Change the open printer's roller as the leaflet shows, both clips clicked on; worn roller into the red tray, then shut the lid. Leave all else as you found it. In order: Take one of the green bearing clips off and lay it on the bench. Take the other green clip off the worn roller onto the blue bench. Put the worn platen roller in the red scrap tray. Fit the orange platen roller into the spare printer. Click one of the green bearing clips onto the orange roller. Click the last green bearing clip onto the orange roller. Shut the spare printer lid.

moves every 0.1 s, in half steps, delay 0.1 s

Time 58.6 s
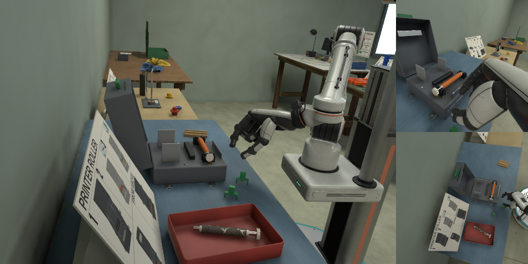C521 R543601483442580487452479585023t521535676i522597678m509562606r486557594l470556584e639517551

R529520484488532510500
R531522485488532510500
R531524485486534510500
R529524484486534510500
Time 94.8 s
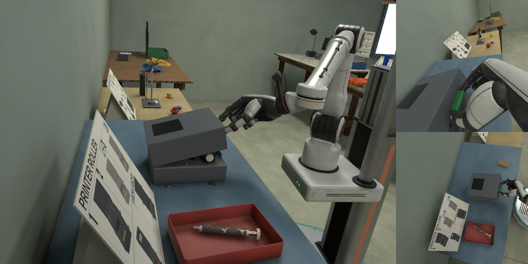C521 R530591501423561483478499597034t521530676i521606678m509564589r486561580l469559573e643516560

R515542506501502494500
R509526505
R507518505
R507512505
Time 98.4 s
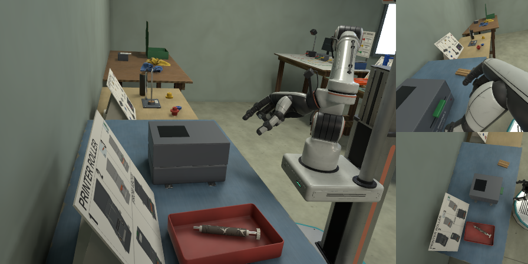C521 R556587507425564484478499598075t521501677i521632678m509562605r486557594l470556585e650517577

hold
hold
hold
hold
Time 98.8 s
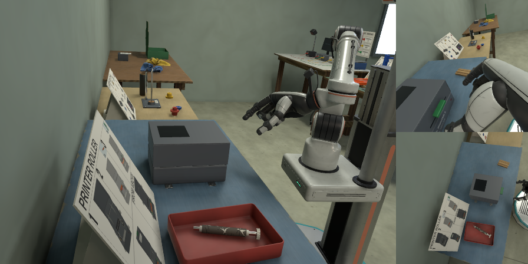C521 R556587507425564484478499598075t521501677i521632678m509562605r486557594l470556585e650517577

hold
hold
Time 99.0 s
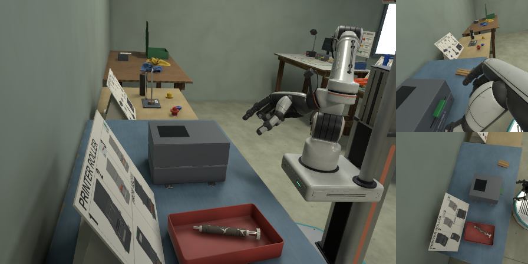C521 R556587507425564484478499598075t521501677i521632678m509562605r486557594l470556585e650517577

hold
hold
hold
hold
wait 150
done
